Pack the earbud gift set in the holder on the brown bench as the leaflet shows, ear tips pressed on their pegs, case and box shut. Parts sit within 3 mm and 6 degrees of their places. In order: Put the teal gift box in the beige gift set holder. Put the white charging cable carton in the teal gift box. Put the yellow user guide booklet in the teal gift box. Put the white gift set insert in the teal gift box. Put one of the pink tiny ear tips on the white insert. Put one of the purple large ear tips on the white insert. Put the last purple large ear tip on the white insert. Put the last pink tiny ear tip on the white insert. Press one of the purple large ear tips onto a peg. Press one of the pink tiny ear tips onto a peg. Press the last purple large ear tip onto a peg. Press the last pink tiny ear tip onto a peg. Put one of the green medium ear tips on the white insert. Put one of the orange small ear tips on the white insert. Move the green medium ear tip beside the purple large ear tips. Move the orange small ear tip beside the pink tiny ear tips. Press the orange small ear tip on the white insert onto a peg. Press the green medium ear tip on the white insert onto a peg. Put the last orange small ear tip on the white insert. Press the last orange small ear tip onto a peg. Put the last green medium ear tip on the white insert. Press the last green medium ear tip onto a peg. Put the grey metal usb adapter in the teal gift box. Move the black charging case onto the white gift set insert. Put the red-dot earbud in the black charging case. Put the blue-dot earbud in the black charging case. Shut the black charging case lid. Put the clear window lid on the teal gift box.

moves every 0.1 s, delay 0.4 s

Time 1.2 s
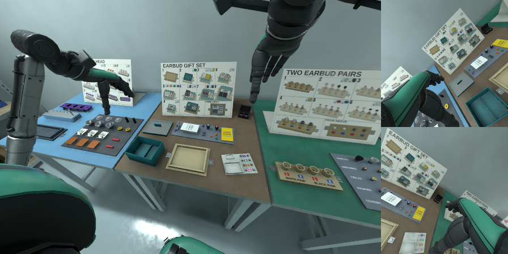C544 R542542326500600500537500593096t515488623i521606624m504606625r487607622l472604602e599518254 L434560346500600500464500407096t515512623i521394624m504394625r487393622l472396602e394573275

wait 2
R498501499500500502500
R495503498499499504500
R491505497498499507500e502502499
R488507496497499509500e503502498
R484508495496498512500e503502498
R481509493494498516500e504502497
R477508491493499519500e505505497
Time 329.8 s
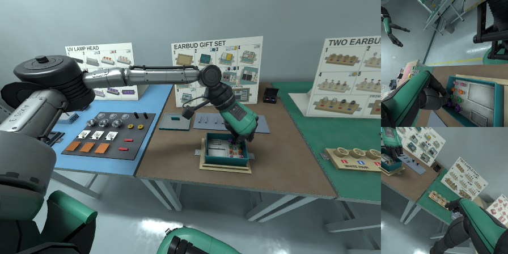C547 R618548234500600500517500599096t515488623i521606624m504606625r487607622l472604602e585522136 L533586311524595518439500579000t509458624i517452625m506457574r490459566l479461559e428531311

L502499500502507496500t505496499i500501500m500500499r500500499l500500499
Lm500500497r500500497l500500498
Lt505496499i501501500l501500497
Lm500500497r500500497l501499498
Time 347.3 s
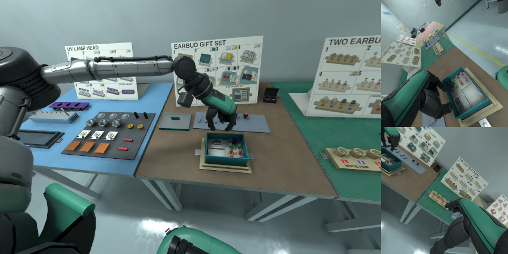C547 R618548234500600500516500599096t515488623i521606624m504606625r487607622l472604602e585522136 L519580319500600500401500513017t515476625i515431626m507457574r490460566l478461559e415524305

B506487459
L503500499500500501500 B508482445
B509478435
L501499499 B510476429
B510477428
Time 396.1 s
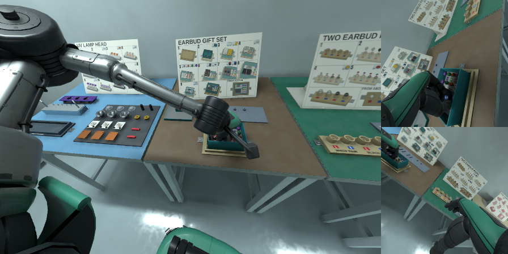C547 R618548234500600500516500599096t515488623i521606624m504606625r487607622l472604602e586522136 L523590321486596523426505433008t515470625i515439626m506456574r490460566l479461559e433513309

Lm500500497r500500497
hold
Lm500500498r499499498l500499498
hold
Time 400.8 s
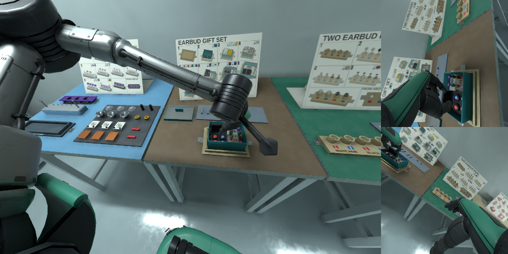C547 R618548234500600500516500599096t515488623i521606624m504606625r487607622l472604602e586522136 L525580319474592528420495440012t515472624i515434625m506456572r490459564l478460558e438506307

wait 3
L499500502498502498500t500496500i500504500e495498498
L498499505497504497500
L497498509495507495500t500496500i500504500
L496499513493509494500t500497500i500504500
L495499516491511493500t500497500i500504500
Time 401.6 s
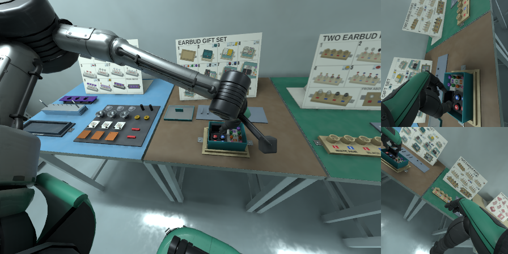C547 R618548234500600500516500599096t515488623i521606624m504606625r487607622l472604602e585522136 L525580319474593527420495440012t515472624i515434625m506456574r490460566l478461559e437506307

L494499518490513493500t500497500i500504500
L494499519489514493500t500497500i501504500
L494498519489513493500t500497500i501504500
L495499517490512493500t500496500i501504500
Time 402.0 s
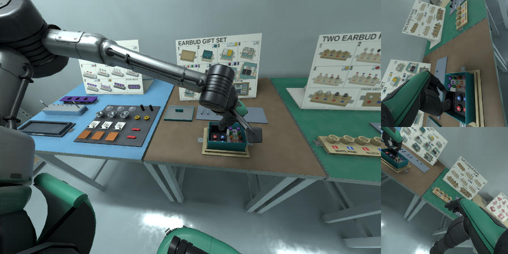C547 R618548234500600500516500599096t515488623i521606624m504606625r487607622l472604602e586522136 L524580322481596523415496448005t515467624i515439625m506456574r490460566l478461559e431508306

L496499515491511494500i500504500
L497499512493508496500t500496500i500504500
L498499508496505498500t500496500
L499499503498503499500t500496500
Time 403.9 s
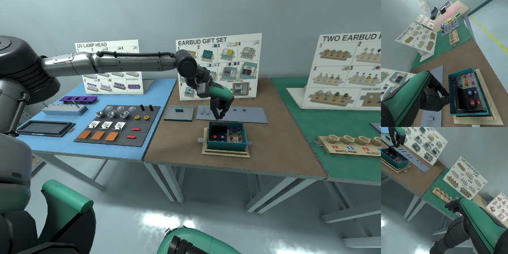C547 R618548234500600500517500599096t515488623i521606624m504606625r487607622l472604602e586522136 L521580334500600500402501478000t515460625i517449626m506456568r490459561l478460555e418520305

L498498486i501503499
L499494485t500496498
L498497484i500501499
L498499484t500497499m500500501r500500501l501500501
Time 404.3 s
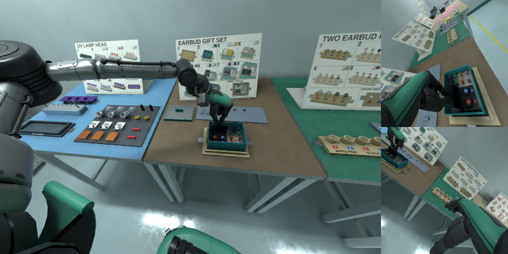C547 R618548234500600500516500599096t515488623i521606624m504606625r487607622l472604602e586522136 L521585332500600500402500478000t515460624i517449626m506456568r490459561l478460555e418521306

L498502484t500496499i500501500m500500502
L498505485
L499508486i501500500
L499509489t501495498i501502499
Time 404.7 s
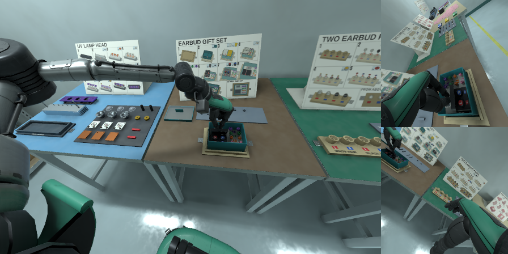C547 R618549235500600500517500599096t515488623i521606624m504606625r487607622l472604602e586522136 L520585326501600500403501478000t515461624i517450625m506456568r490459561l478460555e415520304

L499508493m500500499r500500499
L499505497t500496499i500500499
L500502499
hold
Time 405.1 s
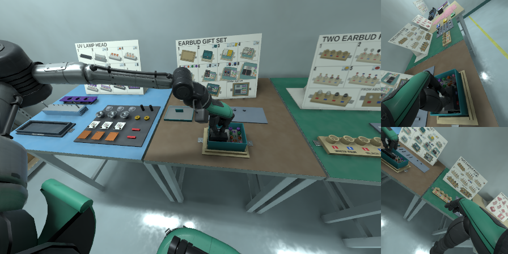C547 R618548235500600500516500599096t515488623i521606624m504606625r487607622l472604602e586522136 L520587320500600500403501478000t515461624i518450625m506456570r490459562l479460556e414521304

Lt500496499i500499500r500500501
Lm500500501
Lt500497498i500498500l500501501
Lm500500501r500500501
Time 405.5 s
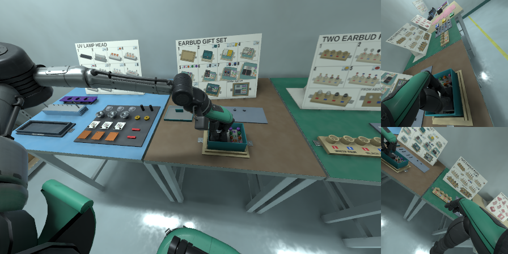C547 R618548235500600500517500599096t515488623i521606624m504606625r487607622l472604602e586522136 L519589318500600500403501478000t515462624i518451625m506456569r490459562l479460556e414521304

Lm500500501
L501498502500502500500t500498499i500497500m500500501
L502495505500503500500t500503500i499491501m500500502r500500502l500500502
L504491510500505500500t500508500i499484502m500500503r500501503
L505487514500507500500t500508500i498482502m500500503r500500502e508496503
L506485516500509500500t500505500i498492499r500500502l500500501
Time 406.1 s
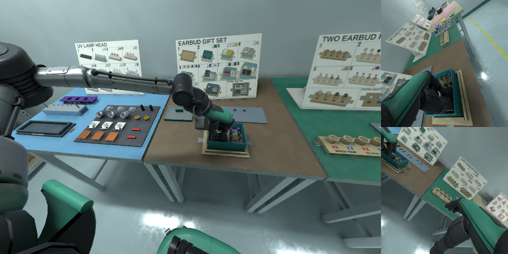C547 R618548235500600500517500599096t515488623i521606624m504606625r487607622l472604602e586522136 L519589318500600500402500478000t515462624i518451625m506456570r490459563l479461557e414521304

L507485516500509500500
L506487513500507500500t500499501
L504491509500505500500
L501495506
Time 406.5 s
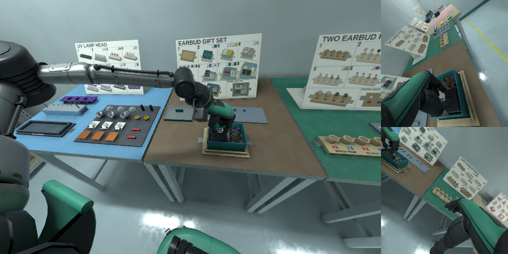C547 R618548234500600500516500599096t515488623i521606624m504606625r487607622l472604602e586522136 L521585323500600500401500486009t514470624i517435627m506456574r490459565l479461559e417520305

L500498503
hold
Lt501499500
hold
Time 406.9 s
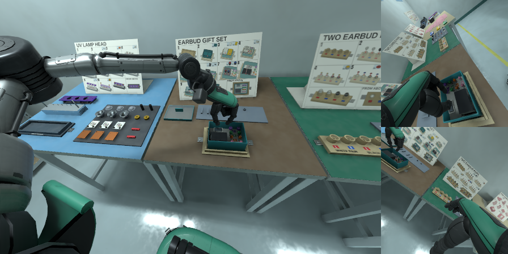C547 R618548234500600500517500599096t515488623i521606624m504606625r487607622l472604602e585522136 L523580327500600500400500495008t514470624i516436626m506456574r490459566l478461559e419520306

Lt500499500
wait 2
Li500499500
Lt500507501i500491502m499500507
Lt500521502i499476502m498493526
Lt500535500i505465499m498467545
Lt500535498i506468496m498446541
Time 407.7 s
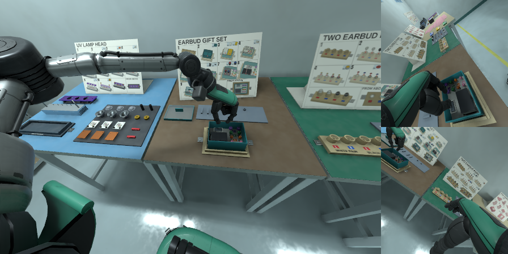C547 R618548234500600500516500599096t515488623i521606624m504606625r487607622l472604602e585522136 L523580328500600500400500495007t515468625i516436626m506456574r490459566l478461559e419521306

Lt500524496i506481496m501452521
Li504493498m503469504
Lm502486499
Li502500500
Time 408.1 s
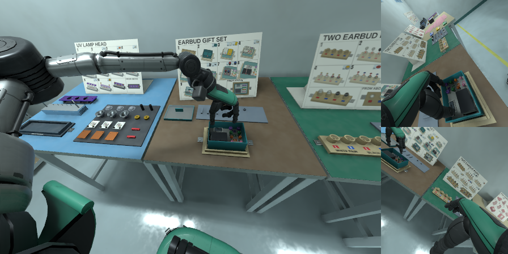C547 R618548234500600500516500599096t515488623i521606624m504606625r487607622l472604602e586522136 L523580328500600500400500495073t515501626i519401626m503426621r490459566l478461559e419521306

hold
hold
hold
hold
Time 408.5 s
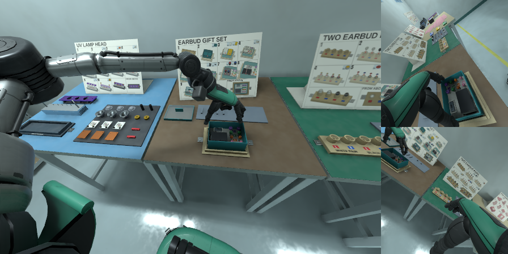C547 R618548234500600500516500599096t515488623i521606624m504606625r487607622l472604602e586522136 L523580328500600500400500495096t515512623i523394624m506395625r490459566l478461559e419521306

L498500502500498500500t500488501i500509501m500506500
L495500505500495500500t500483501i500515501m500512500
L491499510500492500500t500484501i500514500m500513500
L487499513500489500500t500486500i500512500m500513500
L484500517500485500500t500487500i500513500m500513500
L482501519500483500500t500488500i500513500m500512500e489493493
L481500521500482500500t500490500i500512500m500512500e488494492
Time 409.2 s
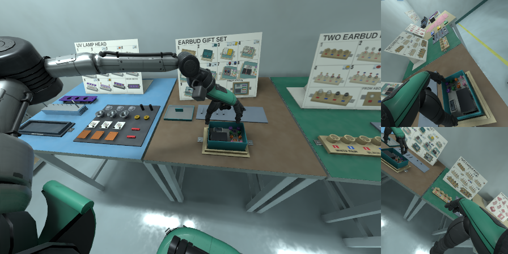C547 R618548234500600500516500599096t515488623i521606624m504606625r487607622l472604602e585522136 L522580329500600500400500492085t515502624i524403625m506400625r490459566l478461559e418520306

L480499521500482500500t500491500i500512500m500512500
L480500520500481501500t500492500i500510500m500512500
L480500521500481501500t500497500i500505500m500504500
L480500521501481501500t500498500i500502500m500505500
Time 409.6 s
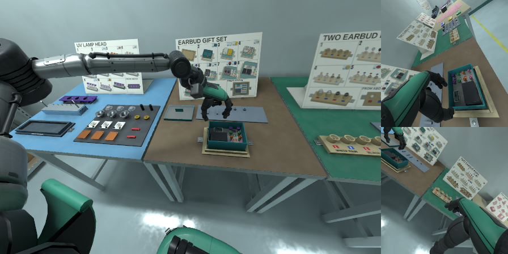C547 R618548234500600500517500599096t515488623i521606624m504606625r487607622l472604602e586522136 L516580335500600500404500473051t515485624i524421625m506417625r490459566l478461559e414519303

L480499521501482500500t500498500
L480500520500482500500t501498500i500501500m500501500
L480500521500482500500t502486497i499508498m500506498r500500498l501500499e498496497
L480500521500481501500t500499500i500501500m500501500r500501500l501500500
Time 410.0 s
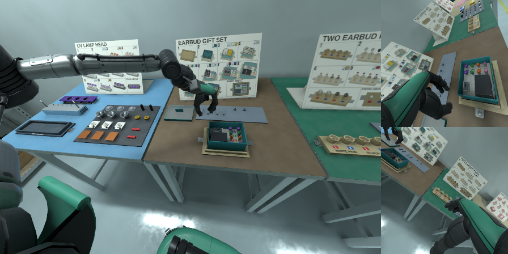C547 R618548234500600500516500599096t515488623i521606624m504606625r487607622l472604602e586522136 L508580344500600499414500449029t515475624i524433625m506430625r490459566l478461559e410519301

L481499521501481501500t501491498i499504499m500505499r500500498l500500499
L481500521500481501500t499506501i500496501m501498501r500500501l500500501
L480500521500482500500t499505501
L480500521500482500500m500497501
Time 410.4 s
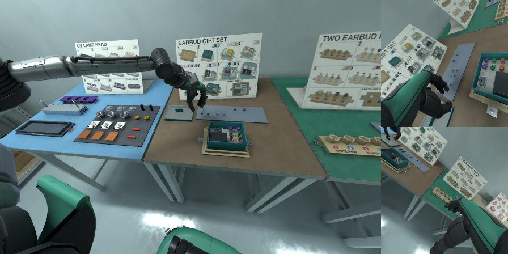C547 R618548234500600500517500599096t515488623i521606624m504606625r487607622l472604602e586522136 L499580354501600500433500426016t516468623i523438624m506435624r490459565l479461559e407518299

L480500521500482501500t500502501
L481500521500482501500
L482501520501482501500
L485509516501486500500e505499503
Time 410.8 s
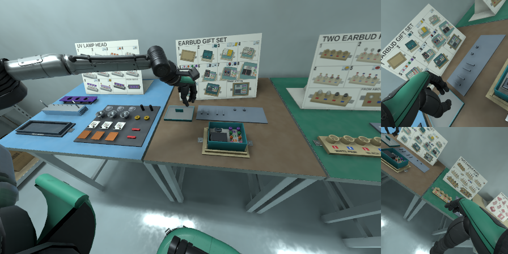C547 R618548234500600500516500599096t515488623i521606624m504606625r487607622l472604602e586522136 L492580361501600500452500412021t515471624i523435625m507435625r490460566l479461559e406518299

L490517510500490500500
L495519505
L498517501
L500509500
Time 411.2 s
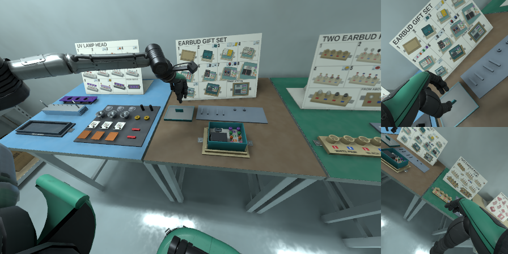C547 R618548234500600500517500599096t515488623i521606624m504606625r487607622l472604602e586522136 L483581371500600500479500402024t515473624i523434625m506434625r490460566l479461560e408519300

L500503500
hold
hold
hold
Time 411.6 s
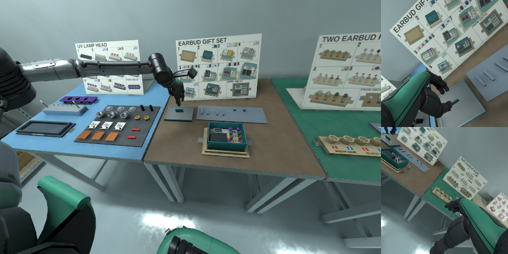C547 R618549235500600500517500599096t515488623i521606624m504606625r487607622l472604602e586522136 L481588373500600500485500401024t515473624i523434625m506434625r490460566l479461560e409520301

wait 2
L497504498500499500500
L495510496500498500500
L494516495500497500500e495512499
L496517496
L498517498
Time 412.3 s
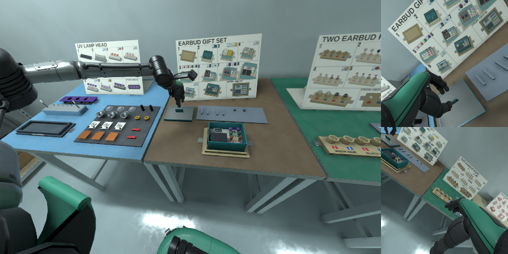C547 R618549235500600500517500599096t515488623i521606624m504606625r487607622l472604602e586522136 L481589373500600500485500401024t515473624i523434625m506434625r490460566l479461560e409521301

L500513500
L500508500
L500502500
hold
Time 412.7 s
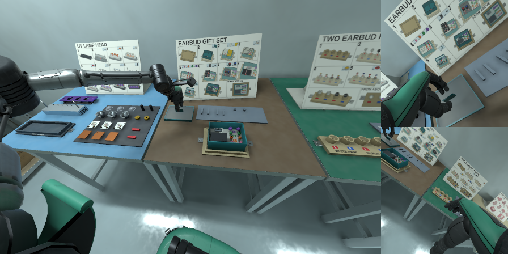C547 R618548235500600500516500599096t515488623i521606624m504606625r487607622l472604602e586522136 L479595371500600500488500401024t515473624i523434625m506434625r490460566l479461560e407524301

hold
Lt500494500i500504500m500505500
hold
Lt500495500i500505500m500505500
Lt500495500i500505500m500505500
Lt500495500i500505500m500505500
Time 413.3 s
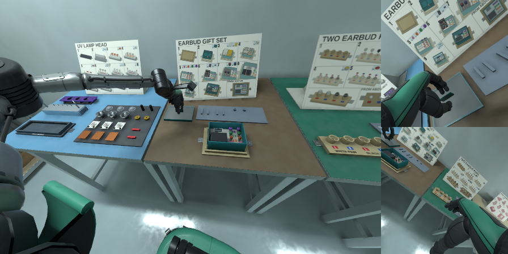C547 R618548235500600500517500599096t515488623i521606624m504606625r487607622l472604602e586522136 L479597371500600500487500401023t515472624i523434625m506434625r490460566l479461560e408525301

Lt500495500i500505500m500505500
Lt500495500i500505500m500505500
Lt500495500i500505500m500505500
Lt500499500m500501500
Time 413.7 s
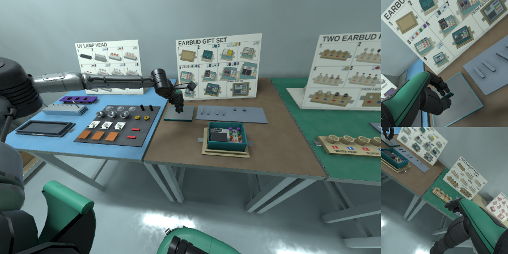C547 R618548234500600500517500599096t515488623i521606624m504606625r487607622l472604602e586522136 L479597371500600500487500401009t515465625i523441625m506441625r490460566l479461560e408525301

Lt500494498i499503499m500503498r500500499l500500499
Lt501488495i499505497m500505496r500500497l500500497
Lt501484494i499506497m500507496
Li499507497r500500497l501500497
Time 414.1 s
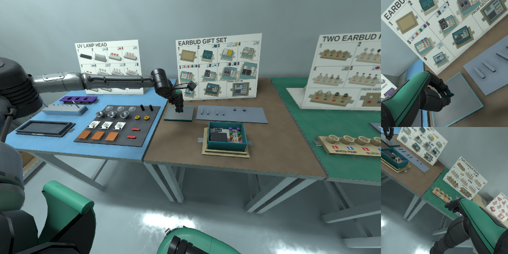C547 R618548235500600500517500599096t515488623i521606624m504606625r487607622l472604602e586522136 L479597371500600500487500401001t515461625i524445626m506445626r490460566l479461560e408525301

Lm499507497r500500497
Ll501499498
Lr499500497l500500498
hold
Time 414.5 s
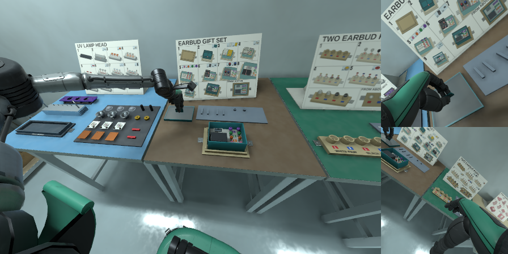C547 R618548234500600500517500599096t515488623i521606624m504606625r487607622l472604602e586522136 L479597371500600500487500401000t515460624i524446625m507446625r491460563l479461557e408525301

L500496500t502486495r500500497l500500498
L500489500
L500479500
L500468500r500499498l500499499
L502461498
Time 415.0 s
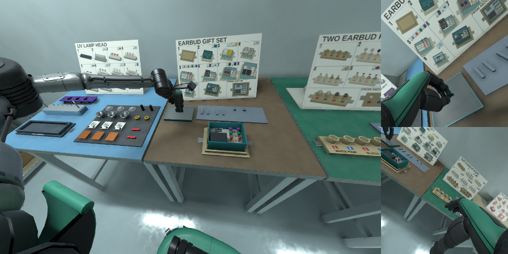C547 R618548235500600500517500599096t515488623i521606624m504606625r487607622l472604602e586522136 L479597371500600500487500401000t515460624i524446625m506446625r490460560l479461554e408525301

Re500501500 L506457495e500485497
L514465487r499499499l500499499
L525479478
L532492471499500501500
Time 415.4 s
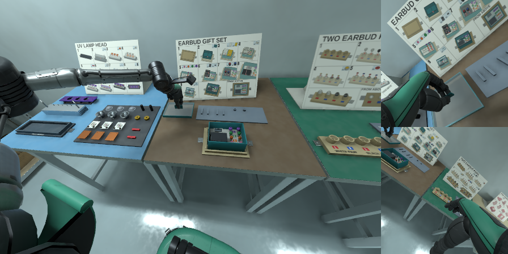C547 R618548234500600500517500599096t515488623i521606624m504606625r487607622l472604602e586522136 L479590371501600500488500401000t515460624i524446625m506446625r490460558l479460552e406523300

L535498469r500498499
L535500469e521489509
L535500468
L535499468499500500500
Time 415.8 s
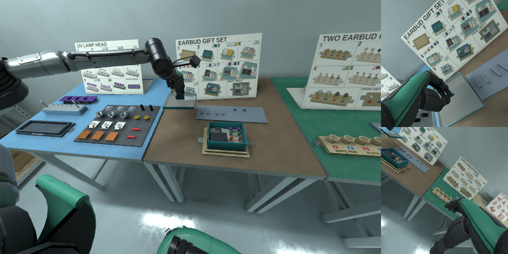C547 R618548234500600500517500599096t515488623i521606624m504606625r487607622l472604602e586522136 L485576366501600500488500401000t515460624i524446625m506446625r490458556l478459551e407518299

L535500468
L535500469e529492509
L536500468e531491508
L534499469499500500500e533489506
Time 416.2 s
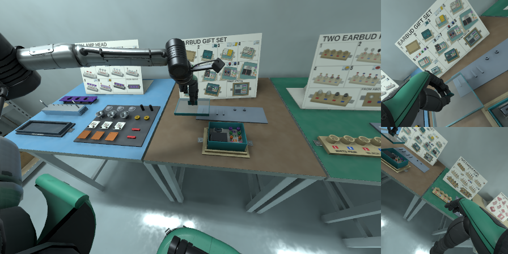C547 R618548234500600500517500599096t515488623i521606624m504606625r487607622l472604602e586522136 L501576352500600500488500401000t515460624i524446625m506446625r490457555l478458551e418514304

L532499471e533492505
L526500476
L518504484
L510503492
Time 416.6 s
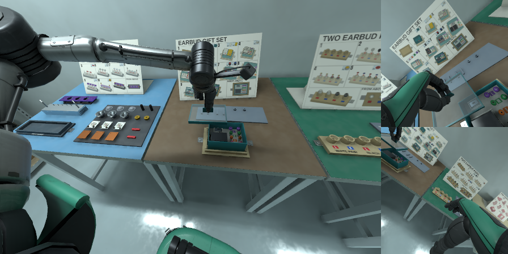C547 R618548234500600500516500599096t515488623i521606624m504606625r487607622l472604602e586522136 L515575339500600499488499401000t515460624i524446625m506446625r490457555l478458551e430510307

L503502497
hold
hold
hold
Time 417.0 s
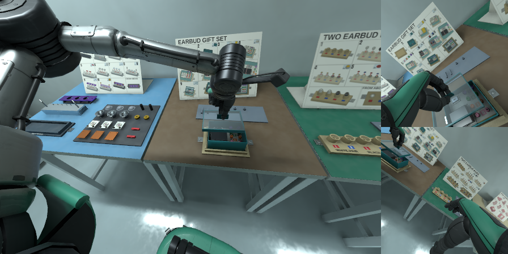C547 R618548234500600500516500599096t515488623i521606624m504606625r487607622l472604602e585522136 L524575330500600499488499401000t515460624i524446625m506446625r490457555l478458551e437509308

hold
hold
hold
hold
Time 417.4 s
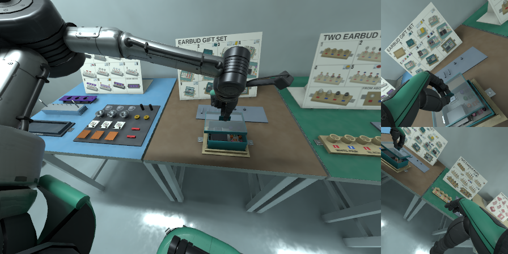C547 R618548234500600500516500599096t515488623i521606624m504606625r487607622l472604602e585522136 L525576330500600498488498401000t515460624i524446625m506446625r490457555l478458551e439509308

hold
L502501496502500502500
L504502492503500503500
L507503487505500504500
L508504486506501505500
L507505488505501505500
L504506492503500503500
L502507496
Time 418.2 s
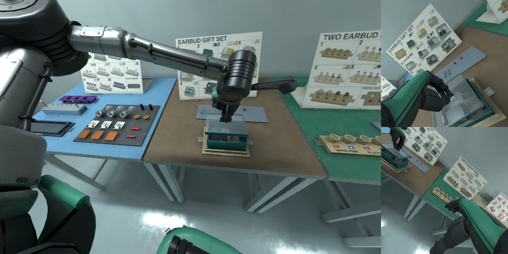C547 R618548234500600500516500599096t515488623i521606624m504606625r487607622l472604602e586522136 L527577327497600502488502401000t515460624i524446625m506446625r490457555l478458551e442508308

L500507499500500501500
L499504501
L498502502
L498500502
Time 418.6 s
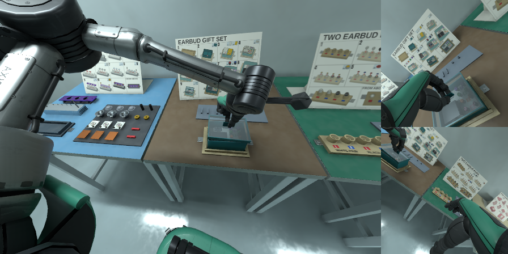C547 R618548234500600500516500599096t515488623i521606624m504606625r487607622l472604602e585522136 L528579324492599507487506401000t515460624i524446625m506446625r490457555l478458551e448507308

hold
L499501501499500499500
L499503501497500498500
L499504501496500497500
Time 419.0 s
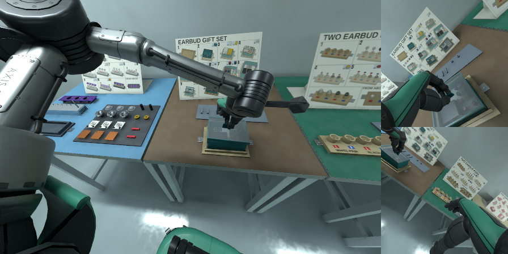C547 R618548234500600500516500599096t515488623i521606624m504606625r487607622l472604602e585522136 L528581324491599507487506401000t515460624i524446625m506446625r490457555l478458551e448508308

L499504501496500497500
L499503501497500498500t503485494i498508497m500506497
L499503501498500499500
L499502500499500499500
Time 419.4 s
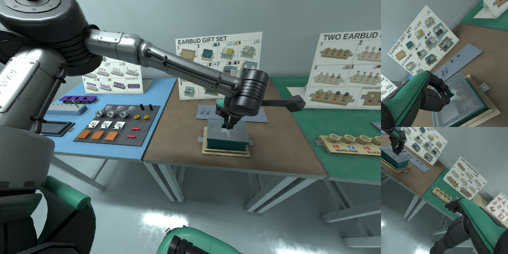C547 R618548234500600500516500599096t515488623i521606624m504606625r487607622l472604602e585522136 L528582325493600504487503401000t515460624i524446625m506446625r490457555l478458551e446510309

L499502499499500499500
L499501499
Le500497499
L500501500
